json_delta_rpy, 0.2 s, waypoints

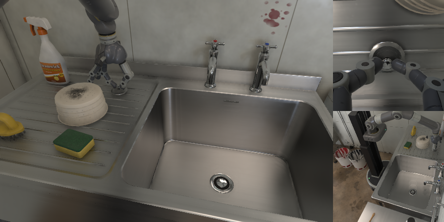R 779 53 313, 7 0 -100, 8 100 0, 13, tips 0 -21 174, 30 107 170, 0 15 176, -30 107 170. Camera 66 -318 734, 79 19 -58, 22 -97 -1

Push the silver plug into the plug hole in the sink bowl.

{"arm": {"position": {"x": 0.4, "y": 0.4, "z": 48.0}, "rotation": {"roll": -0.2, "pitch": 0.1, "yaw": 0.3}, "grip": 0.00, "thumb": {"thumb_x": 0.0, "thumb_y": 23.2, "thumb_z": -9.8}, "index": {"index_x": 0.0, "index_y": -10.1, "index_z": 6.1}, "middle": {"middle_x": 0.0, "middle_y": -34.1, "middle_z": -18.7}, "ring": {"ring_x": 0.0, "ring_y": -10.1, "ring_z": 6.1}}}
